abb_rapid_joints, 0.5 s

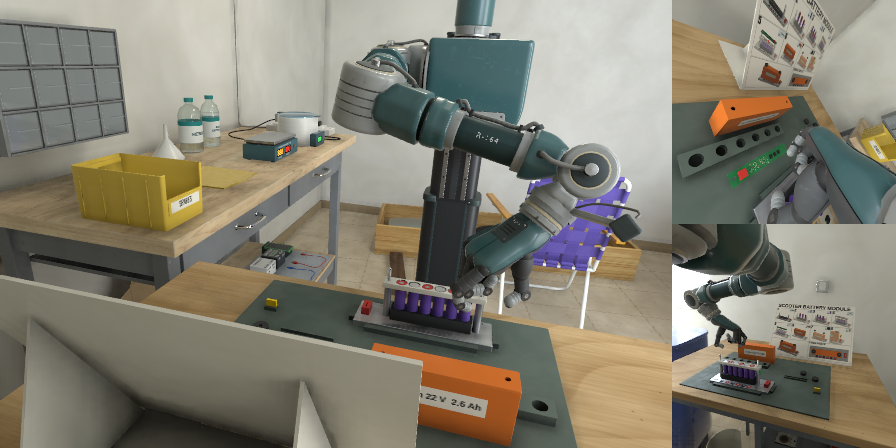R joints 86 -2 -102 80 70 -109 138, 507 81 923, -11 -5 -99, 52 -85 -1, 34, tips 15 13 109, 15 80 111, 6 43 74, -10 41 66, -21 39 60. Torso joints 722. Base. Camera 1102 28 1250, -90 -26 -35, -29 96 4
MoveAbsJ [85.7,-2.0,-102.5,79.7,69.7,-109.4,137.7], vmax, fine, tool0;
g_MoveTo 33.5;
Set_thumb [14.9,13.3,109.1];
Set_index [15.2,80.1,110.5];
Set_middle [6.0,43.4,74.3];
Set_ring [-9.7,40.5,66.0];
Set_little [-21.5,39.2,59.7];
Set_torso [722.4];
Set_base [0.0,0.0,0.0];

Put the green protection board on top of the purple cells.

MoveAbsJ [82.6,-9.4,-99.5,59.5,76.4,-115.6,144.9], vmax, fine, tool0;
g_MoveTo 33.8;
Set_thumb [14.8,13.1,109.0];
Set_index [15.3,80.0,110.0];
Set_middle [6.1,43.5,73.7];
Set_ring [-9.8,40.5,65.3];
Set_little [-21.1,39.2,59.4];
Set_base [0.0,-0.2,0.0];
